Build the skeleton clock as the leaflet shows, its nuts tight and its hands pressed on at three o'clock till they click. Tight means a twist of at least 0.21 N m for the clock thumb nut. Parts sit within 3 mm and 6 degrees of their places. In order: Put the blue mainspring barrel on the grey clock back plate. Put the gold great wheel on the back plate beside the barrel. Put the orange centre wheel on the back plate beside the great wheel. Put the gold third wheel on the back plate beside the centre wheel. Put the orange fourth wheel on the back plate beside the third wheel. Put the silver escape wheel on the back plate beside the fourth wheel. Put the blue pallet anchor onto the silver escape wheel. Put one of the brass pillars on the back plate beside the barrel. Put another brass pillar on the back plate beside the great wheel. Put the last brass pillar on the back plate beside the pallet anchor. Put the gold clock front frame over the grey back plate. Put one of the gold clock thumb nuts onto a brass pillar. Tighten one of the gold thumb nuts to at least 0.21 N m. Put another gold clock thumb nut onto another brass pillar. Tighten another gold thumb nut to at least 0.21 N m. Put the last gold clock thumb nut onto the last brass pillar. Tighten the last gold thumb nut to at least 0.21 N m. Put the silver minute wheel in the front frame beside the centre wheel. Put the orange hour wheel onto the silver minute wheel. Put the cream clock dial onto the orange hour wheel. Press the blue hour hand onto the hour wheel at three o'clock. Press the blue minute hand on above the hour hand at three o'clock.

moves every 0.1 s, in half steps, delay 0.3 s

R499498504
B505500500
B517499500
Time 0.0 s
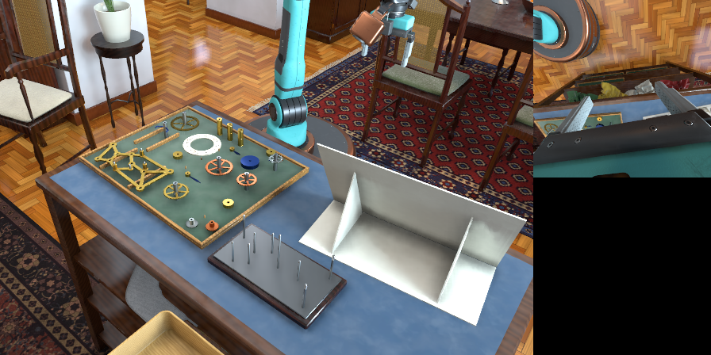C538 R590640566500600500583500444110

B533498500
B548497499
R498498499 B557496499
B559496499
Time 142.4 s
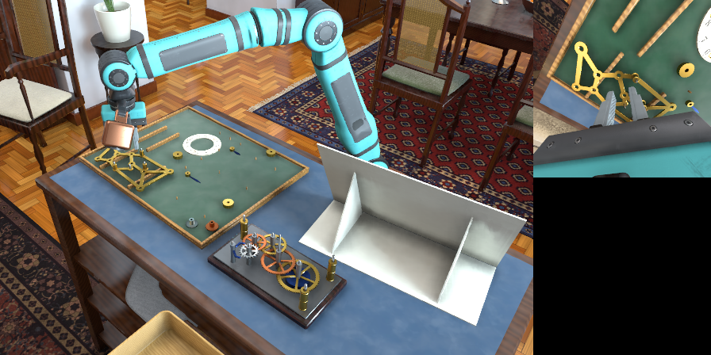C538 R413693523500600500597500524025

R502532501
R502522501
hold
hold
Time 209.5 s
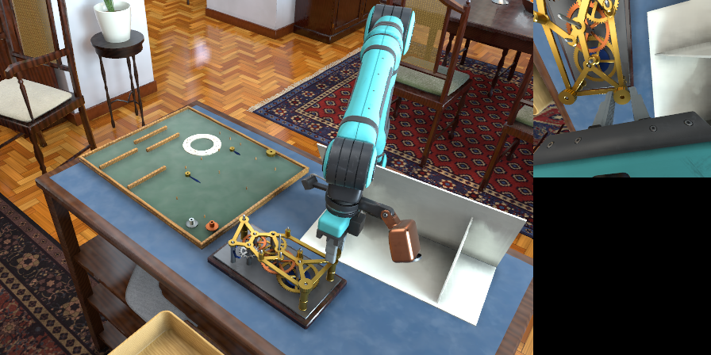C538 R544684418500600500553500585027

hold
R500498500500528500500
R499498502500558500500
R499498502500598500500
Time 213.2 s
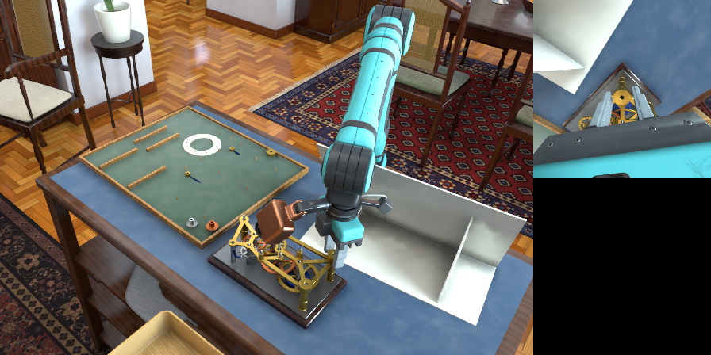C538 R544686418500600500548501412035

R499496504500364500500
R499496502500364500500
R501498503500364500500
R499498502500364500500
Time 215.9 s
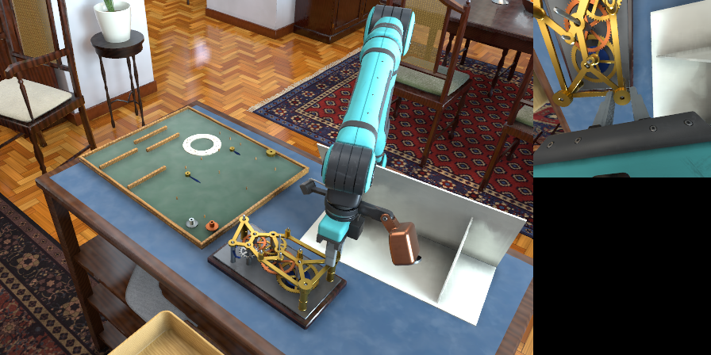C538 R544686418500600500553500585027

R499498502498632499500
R499496502500634500500
R499496502500636500500
R499496502500636500500
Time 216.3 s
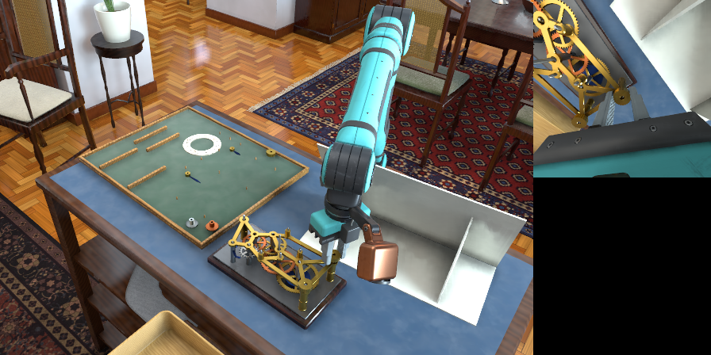C538 R544686418500600500595500531027

R499496502499636502500
R499496502500634500500
R499496502500634500500
R499496502500634500500
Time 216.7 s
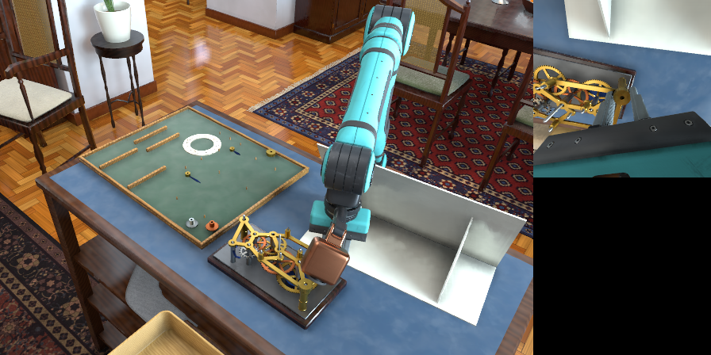C538 R544686418500600500595500468027

R499496502500636500500
R499496502500636500500
R499496502500636500500
R499496502500636500500
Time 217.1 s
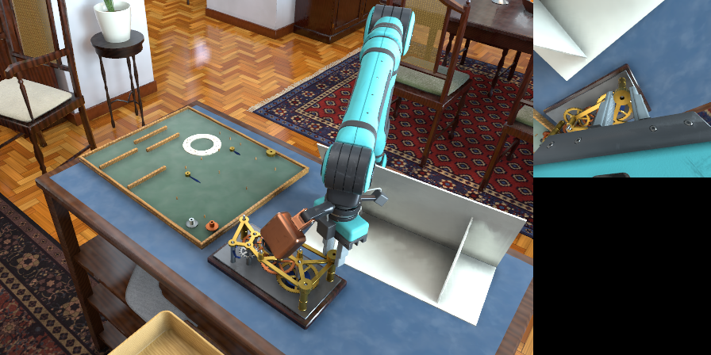C538 R544686418500600500549500413027

R499496502500632500500
R499496502500622500500
R499496502500604500515
R499496502500572500508
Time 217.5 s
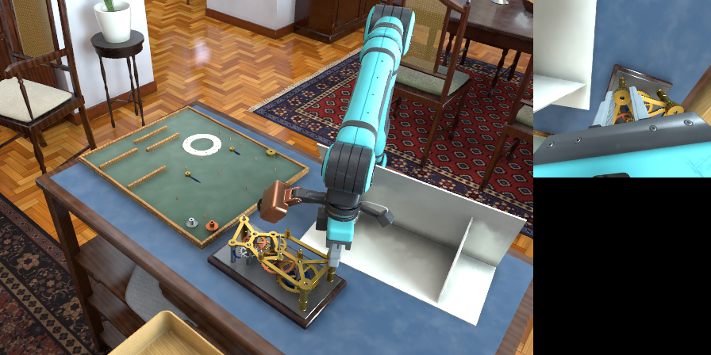C538 R544686418500600500478500403027

R499496504500534500500
R499498504500488500500
R499498504500446500500
R501498503500410500500
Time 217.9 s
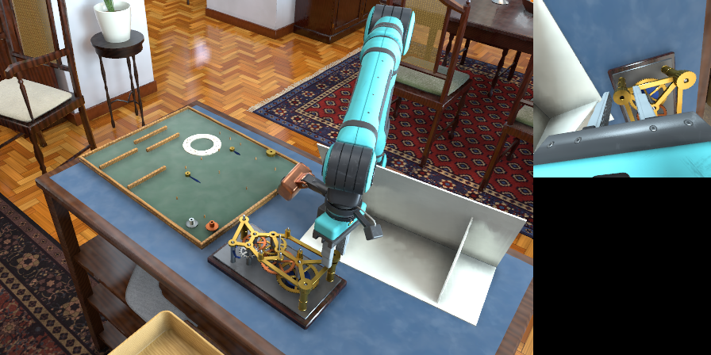C538 R544686418500600500431499428035

R501498503500386500500
R501498503500372500500
R499496502500366500500
R499496502500364500500
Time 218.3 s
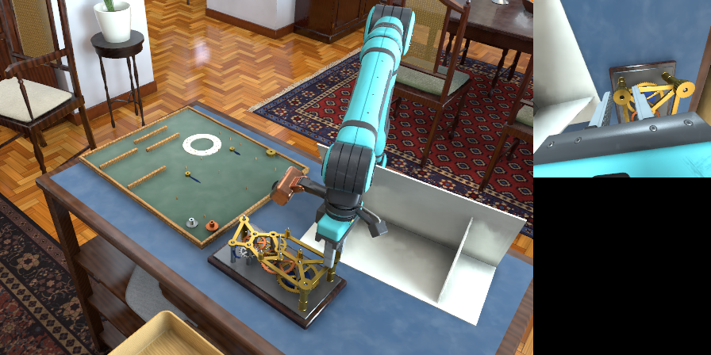C538 R544686418500600500460500408035

R499496502500364500500
R499498502500364500500
R501498504498364499500
R499498504498366499500
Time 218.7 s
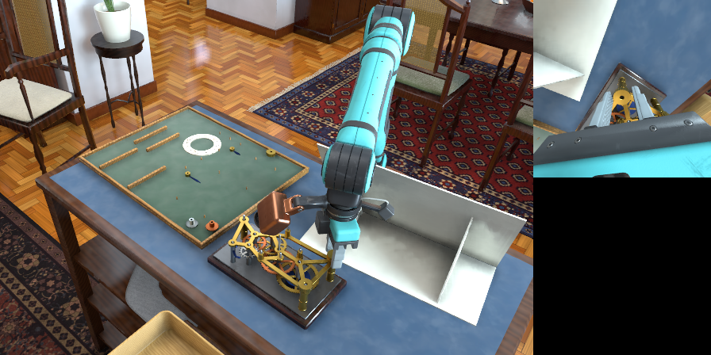C538 R544686418500600500522500403035

R501496504498366499500
R499496502498366499500
R499496502500364500500
R499498502500364500500
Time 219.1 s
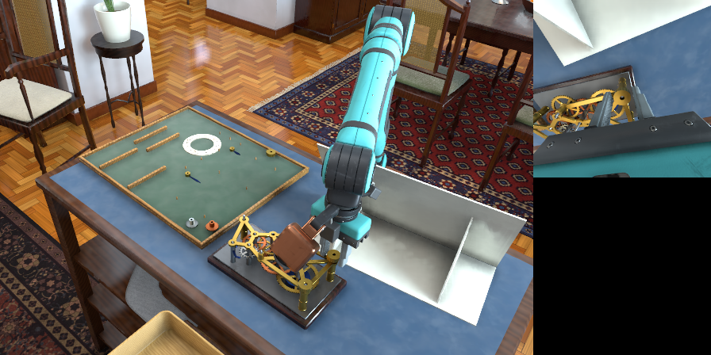C538 R544686418500600500582500443035

R499498502500364500500
R499498502498364499500
R499496502498368499500
R499496504500378500500
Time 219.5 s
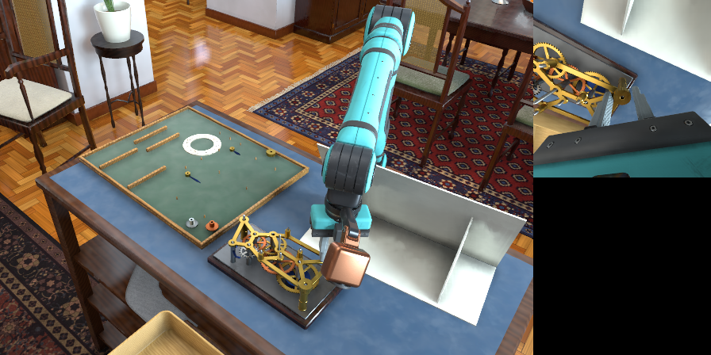C538 R544686418500600500599500513035

R499496502500396500500
R499498502500428500500
hold
hold
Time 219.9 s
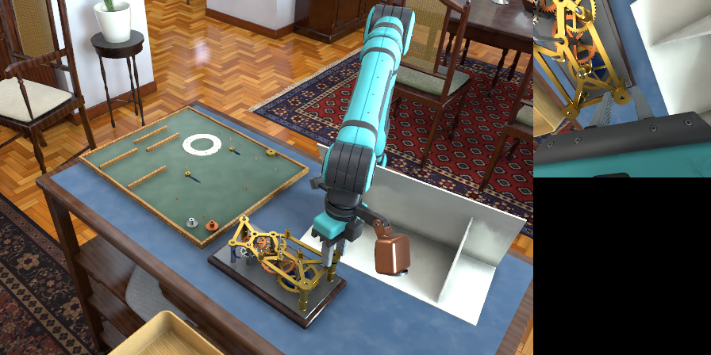C538 R544686418500600500567501574035

R501496503500498500487
hold
hold
R499496502500500500500
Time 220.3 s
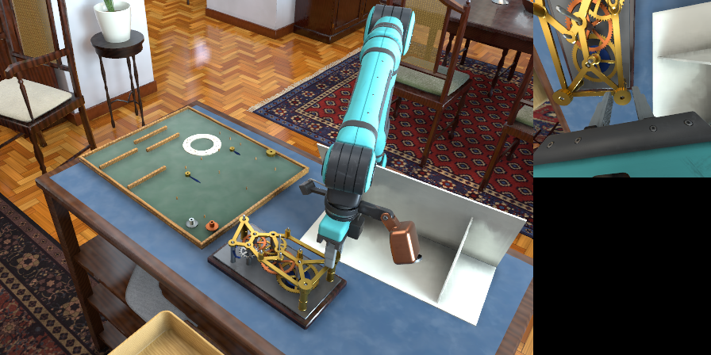C538 R544686418500600500548500588035

hold
R499496502500500500493
R499496502500500500504
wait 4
R499496502500528500500
R499496502500558500500
R499496502500594500500
R499496502498614499500
